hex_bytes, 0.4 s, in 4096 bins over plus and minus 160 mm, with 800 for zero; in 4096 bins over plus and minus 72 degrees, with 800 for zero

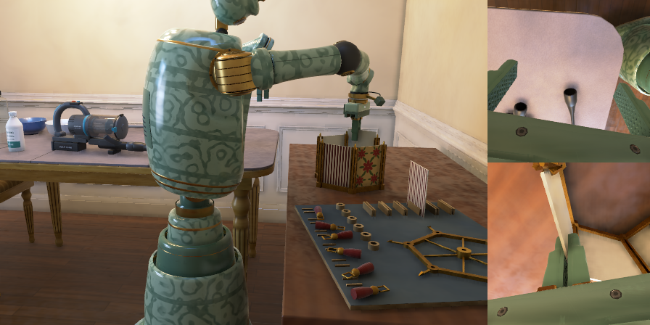R 391 296 1508, 0 100 0, -59 0 -81, 1. L 81 194 1824, 1 100 0, -28 0 -96, 110. Base. Camera 435, 0 25 97, 100 -1 0

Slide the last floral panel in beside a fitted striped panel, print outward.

7FF8008F0800800800FED800800800800800800000800800800
